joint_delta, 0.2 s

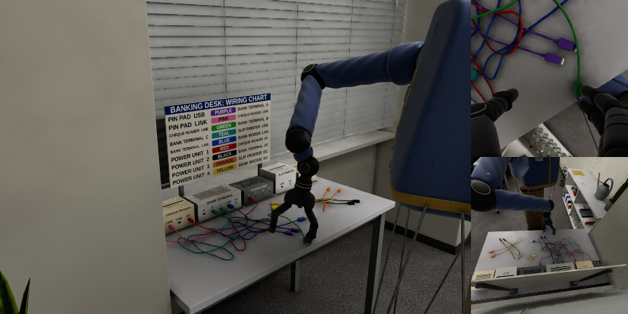R joints 82 34 -123 128 -56 -37 -25, 502 -111 48, 18 9 -98, -92 -34 -20, 115, tips 0 -70 176, 15 67 178, -15 68 178. Torso joints 859. Camera 118 1081 721, 44 -85 -29, -89 -45 -2

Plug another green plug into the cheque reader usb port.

R489509497503516480484503t500501500i500505500m500501500
